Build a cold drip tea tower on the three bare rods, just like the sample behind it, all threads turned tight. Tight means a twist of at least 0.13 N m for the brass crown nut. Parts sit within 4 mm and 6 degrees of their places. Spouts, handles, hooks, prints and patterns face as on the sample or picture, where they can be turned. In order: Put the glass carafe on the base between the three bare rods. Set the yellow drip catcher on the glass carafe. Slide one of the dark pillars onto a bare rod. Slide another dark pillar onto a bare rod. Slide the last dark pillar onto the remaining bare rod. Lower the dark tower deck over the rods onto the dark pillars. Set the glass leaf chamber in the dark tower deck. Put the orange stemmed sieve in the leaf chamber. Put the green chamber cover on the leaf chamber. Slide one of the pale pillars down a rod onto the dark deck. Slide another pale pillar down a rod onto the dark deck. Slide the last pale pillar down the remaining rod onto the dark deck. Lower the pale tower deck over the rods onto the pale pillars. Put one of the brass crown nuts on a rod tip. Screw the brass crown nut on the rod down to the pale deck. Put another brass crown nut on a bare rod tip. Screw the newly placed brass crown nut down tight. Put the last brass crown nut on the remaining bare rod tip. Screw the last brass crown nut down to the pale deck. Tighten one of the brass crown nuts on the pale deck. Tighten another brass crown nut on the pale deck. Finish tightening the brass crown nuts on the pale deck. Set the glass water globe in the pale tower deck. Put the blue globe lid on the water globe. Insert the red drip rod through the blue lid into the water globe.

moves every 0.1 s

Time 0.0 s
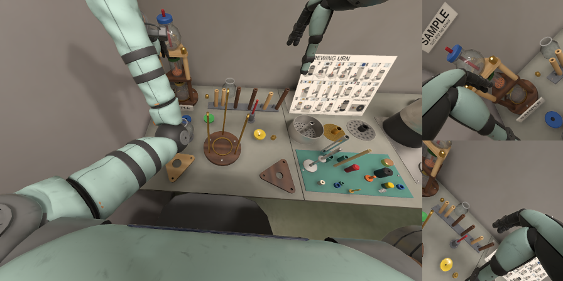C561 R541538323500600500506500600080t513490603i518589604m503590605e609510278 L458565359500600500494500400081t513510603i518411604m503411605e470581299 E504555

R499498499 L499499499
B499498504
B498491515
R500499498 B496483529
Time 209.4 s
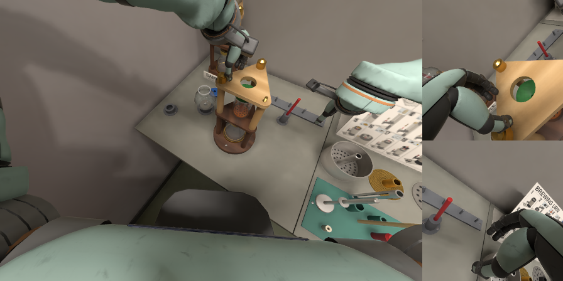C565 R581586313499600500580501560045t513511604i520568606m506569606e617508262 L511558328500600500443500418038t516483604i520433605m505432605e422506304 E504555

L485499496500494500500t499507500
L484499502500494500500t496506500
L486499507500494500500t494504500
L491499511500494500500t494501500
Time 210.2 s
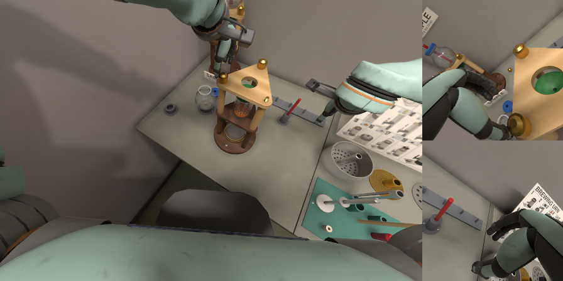C565 R581586313500600500580500560045t513511604i520568606m506569606e618508262 L505558333500600500461500408049t507494604i520433605m505432605e422505303 E504555

L512498496500494500500t505494500
L510499490500494500500t507497500
L506499486500494500500t508502501
L499499484500494500500t507506501
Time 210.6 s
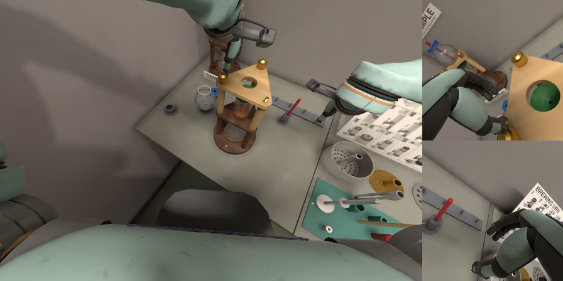C565 R581586313499600500580501560045t513511604i520568606m506569606e617508261 L509558331500600500469500405036t512481603i520433605m505432605e428501302 E504555

L492499485501494500500t503509501
L486499489501494500500t500509500
L484499496500494500500t498508500
L484499503499494500500t495506500
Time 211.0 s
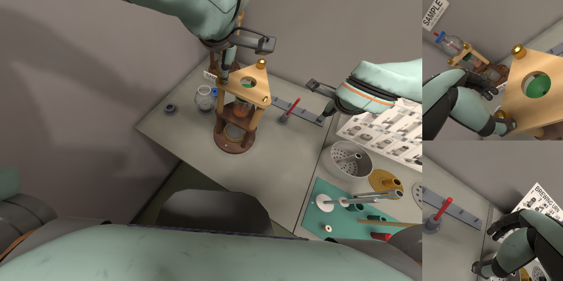C565 R580585313499600500580500560045t513511604i520568606m506569606e617508262 L505558327500600500478500402046t518491604i520433605m505432605e426498301 E504555

L487499508500494500500t495503500
L492499511500494500500t495499500
L498499511500494500500t496496500
L503499511500494500500t498493500
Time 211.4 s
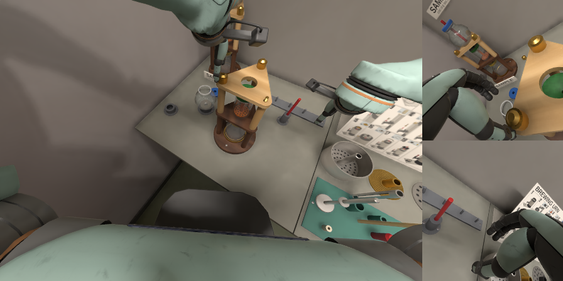C565 R581586313500600500580500560045t513511604i520568606m506569606e617508262 L502558331500600500487500401052t512497604i520433605m505432605e426498301 E504555

L508499508500494500500t500492501
L511499503501493500500t504489501
L512498498501493500500t508487501
L512499493500493500500t514485502
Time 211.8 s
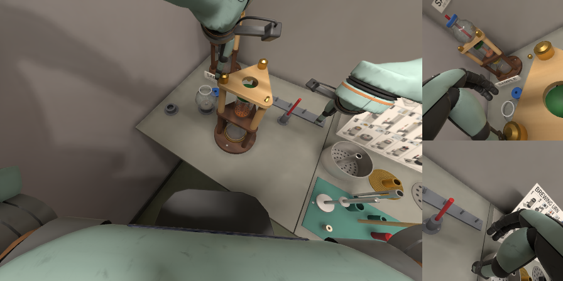C565 R581585313500600500580500560045t513511604i520568606m506569606e618508262 L505558334500600500496500400053t499498602i520433605m505432605e432497301 E504555

L510499489500493500500t519484502
L506499487500493500500t522486502
L501499486500493500500t525489502
L497500488500492500500t526494501
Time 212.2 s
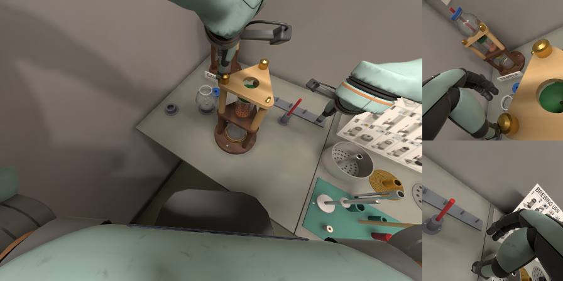C565 R581585313500600500580500560045t513511604i520568606m506569606e619508262 L505558329500600500506500400036t499481602i520433605m505432605e435493298 E504555

L494500493500492500500t527499501
L492500499500493500500t527505501
L493500505500493500500t526508500
L497500509501493500500t521509499
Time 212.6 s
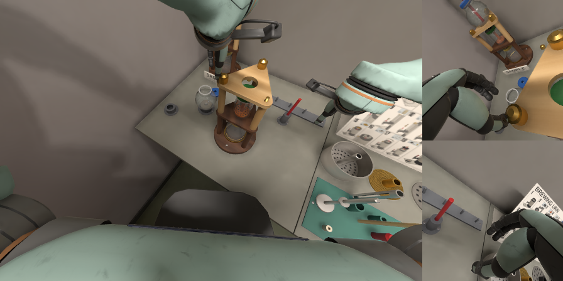C565 R581585313500600500580500560045t513511604i520568606m506569606e618508262 L500558329500600500514500401035t513479603i520433605m505432605e433491297 E504555

L503500511501493500500t518507499
L509499511500493500500t516504499
L514499507500493500500t516500499
L518500502501492500500t517497499
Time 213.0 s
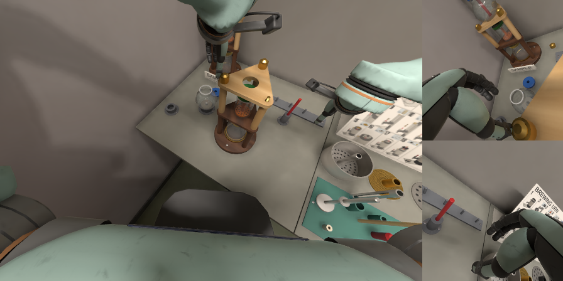C565 R581585313500600500580500560045t513511604i520568606m506569606e619508263 L500558334500600500523500403047t512492604i520433605m505432605e437492298 E504555

L520500496501492500500
L518499491500492500500t525497500
L514499487500491500500t529500500
L510500484501491500500t532505500
